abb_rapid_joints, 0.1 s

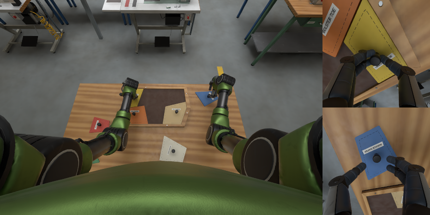R joints 19 15 75 13 -55 159, 596 -376 929, -5 0 -100, -100 2 5, 46, tips 0 -32 145, 12 31 147, -12 31 146. L joints -5 13 73 -28 -60 -127, 583 218 889, -4 -5 -100, 77 64 -6, 8, tips 0 15 144, 12 -11 146, -12 -11 146. Torso joints 799. Base. Head 0 66. Camera 94 -1 1781, 41 0 -91, 0 -100 0
T_ROB_R: MoveAbsJ [18.7,15.5,75.4,12.8,-55.5,158.6], vmax, fine, tool0;
T_ROB_R: g_MoveTo 46.2;
T_ROB_R: Set_thumb [0.0,-32.1,144.9];
T_ROB_R: Set_index [11.5,31.4,146.5];
T_ROB_R: Set_middle [-11.5,31.0,146.2];
T_ROB_L: MoveAbsJ [-4.7,12.6,72.7,-28.1,-60.3,-126.6], vmax, fine, tool0;
T_ROB_L: g_MoveTo 8.1;
T_ROB_L: Set_thumb [0.0,14.5,144.1];
T_ROB_L: Set_index [11.5,-10.5,146.0];
T_ROB_L: Set_middle [-11.5,-10.9,145.9];
Set_torso [798.6];
Set_base [0.0,0.0,0.0];
Set_head [0.1,66.0];

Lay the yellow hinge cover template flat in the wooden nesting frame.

T_ROB_R: MoveAbsJ [18.9,16.0,70.4,13.7,-51.3,157.1], vmax, fine, tool0;
T_ROB_R: g_MoveTo 38.8;
T_ROB_R: Set_thumb [0.0,-28.6,144.9];
T_ROB_R: Set_index [11.5,26.9,146.5];
T_ROB_R: Set_middle [-11.5,27.4,146.2];
T_ROB_L: MoveAbsJ [-4.7,12.6,72.8,-28.1,-60.4,-126.6], vmax, fine, tool0;
T_ROB_L: g_MoveTo 10.4;
T_ROB_L: Set_thumb [0.0,16.5,144.1];
T_ROB_L: Set_index [11.5,-12.5,146.0];
T_ROB_L: Set_middle [-11.5,-12.9,145.9];
Set_base [-0.1,0.0,0.0];
Set_head [0.2,66.0];
